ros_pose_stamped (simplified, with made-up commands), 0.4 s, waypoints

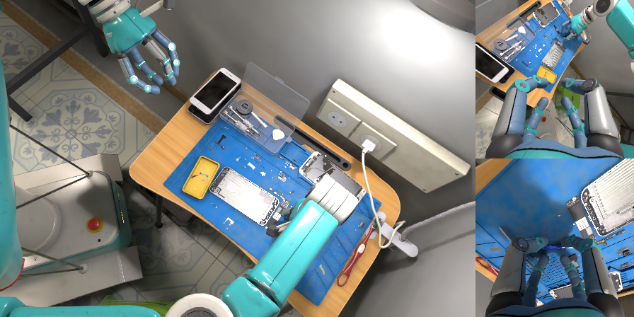R 686 -252 24, 0 0 -100, 66 75 0, 31, tips 0 -23 124, 22 0 124, 0 21 124, -22 0 124. L 476 41 263, 35 -57 -75, 44 -60 67, 34, tips 0 23 123, 23 0 123, 0 -24 123, -24 0 124. Base. Camera 474 -329 785, 15 33 -93, 95 -30 5
right_pose: {position: {x: 0.6862, y: -0.2524, z: 0.0236}, orientation: {x: -0.352, y: -0.936, z: 0.002, w: 0.000}}
right_gripper: {position: 0.0309}
right_thumb: {thumb_x: 0.0000, thumb_y: -0.0232, thumb_z: 0.1241}
right_index: {index_x: 0.0218, index_y: 0.0000, index_z: 0.1236}
right_middle: {middle_x: 0.0000, middle_y: 0.0211, middle_z: 0.1236}
right_ring: {ring_x: -0.0219, ring_y: 0.0000, ring_z: 0.1237}
left_pose: {position: {x: 0.4756, y: 0.0413, z: 0.2627}, orientation: {x: 0.890, y: 0.283, z: 0.086, w: 0.346}}
left_gripper: {position: 0.0338}
left_thumb: {thumb_x: 0.0000, thumb_y: 0.0234, thumb_z: 0.1232}
left_index: {index_x: 0.0235, index_y: 0.0000, index_z: 0.1234}
left_middle: {middle_x: 0.0000, middle_y: -0.0237, middle_z: 0.1234}
left_ring: {ring_x: -0.0236, ring_y: 0.0000, ring_z: 0.1236}
base: {forward: 0.0000, left: 0.0000, turn_left: 0.000}

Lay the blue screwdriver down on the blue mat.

right_pose: {position: {x: 0.6714, y: -0.2638, z: 0.0868}, orientation: {x: -0.352, y: -0.936, z: 0.002, w: 0.000}}
right_gripper: {position: 0.0293}
right_thumb: {thumb_x: 0.0000, thumb_y: -0.0217, thumb_z: 0.1236}
right_index: {index_x: 0.0211, index_y: 0.0000, index_z: 0.1231}
right_middle: {middle_x: 0.0000, middle_y: 0.0214, middle_z: 0.1237}
right_ring: {ring_x: -0.0207, ring_y: 0.0000, ring_z: 0.1237}
left_pose: {position: {x: 0.4752, y: 0.0414, z: 0.2632}, orientation: {x: 0.890, y: 0.283, z: 0.086, w: 0.346}}
left_gripper: {position: 0.0337}
left_thumb: {thumb_x: 0.0000, thumb_y: 0.0233, thumb_z: 0.1231}
left_index: {index_x: 0.0236, index_y: 0.0000, index_z: 0.1234}
left_middle: {middle_x: 0.0000, middle_y: -0.0238, middle_z: 0.1234}
left_ring: {ring_x: -0.0237, ring_y: 0.0000, ring_z: 0.1236}
